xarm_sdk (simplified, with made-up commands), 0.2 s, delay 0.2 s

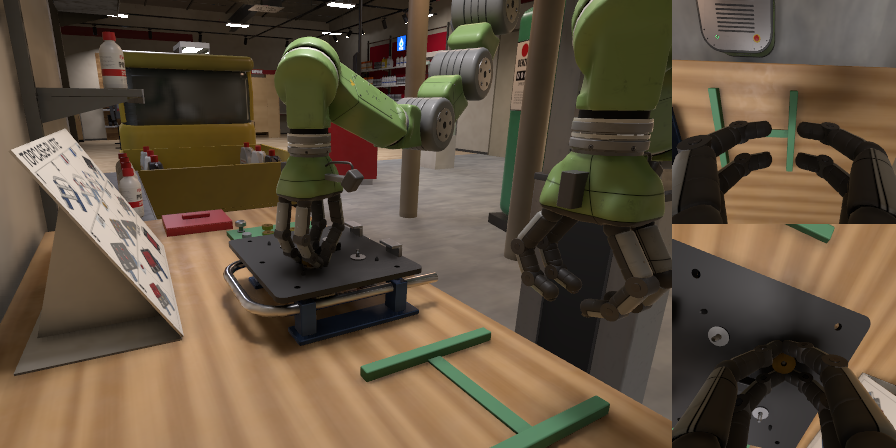R 583 0 85, 0 0 -100, 93 37 0, 0, tips 19 -7 146, 18 4 146, -18 6 146, -18 -5 145. L 433 311 112, 0 0 -100, -1 100 0, 24, tips 18 20 131, 18 -20 131, -18 -20 131, -18 20 130. Base. Camera 818 536 302, -44 -85 -28, -89 46 0
right.set_servo_cartesian([583.1, 0.5, 84.8, 179.9, 0.0, 111.9])
right.set_gripper_position(0)
right.move_thumb(18.7, -7.1, 145.8)
right.move_index(18.4, 3.6, 145.6)
right.move_middle(-18.4, 5.8, 146.0)
right.move_ring(-18.4, -4.9, 145.4)
left.set_servo_cartesian([433.0, 311.3, 112.2, 179.9, 0.0, -179.4])
left.set_gripper_position(163)
left.move_thumb(18.4, 20.0, 130.6)
left.move_index(18.4, -20.2, 130.7)
left.move_middle(-18.4, -20.0, 130.6)
left.move_ring(-18.4, 20.4, 130.3)
base.move(0.0, 0.0, 0.0)

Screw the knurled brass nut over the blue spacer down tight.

right.set_servo_cartesian([583.1, 0.0, 85.6, 180.0, -0.2, 68.1])
right.move_thumb(18.5, 4.9, 140.1)
right.move_index(18.4, -14.0, 135.5)
right.move_middle(-18.4, -13.6, 135.6)
right.move_ring(-18.4, 11.8, 136.3)
left.set_servo_cartesian([432.6, 311.0, 112.5, 179.9, 0.0, -179.4])
left.set_gripper_position(164)
left.move_thumb(18.4, 20.8, 130.1)
left.move_index(18.4, -20.4, 130.9)
left.move_middle(-18.4, -20.7, 130.5)
left.move_ring(-18.4, 21.0, 130.4)
base.move(-0.1, -0.1, 0.0)
